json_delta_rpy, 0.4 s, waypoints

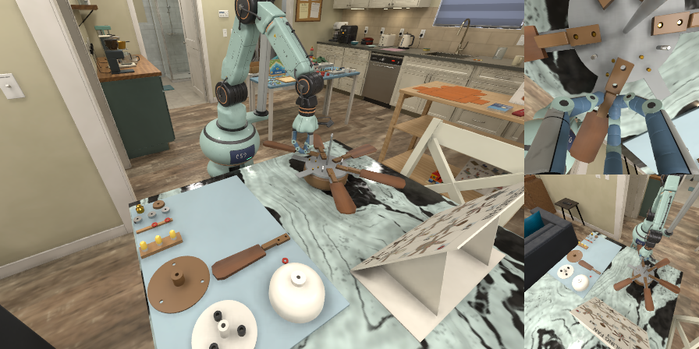R 417 91 120, 1 0 -100, 37 -93 0, 8, tips 0 -20 146, 9 5 143, -1 6 144. Base. Camera 1032 -482 574, -70 43 -57, 53 85 0

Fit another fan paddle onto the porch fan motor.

{"arm": {"position": {"x": 0.4, "y": -0.4, "z": -4.6}, "rotation": {"roll": 0.2, "pitch": 0.0, "yaw": 0.2}, "grip": 0.16, "thumb": {"thumb_x": 0.0, "thumb_y": 28.8, "thumb_z": -17.3}, "index": {"index_x": -26.0, "index_y": -15.9, "index_z": -22.0}, "middle": {"middle_x": 25.1, "middle_y": -22.9, "middle_z": -28.0}}}
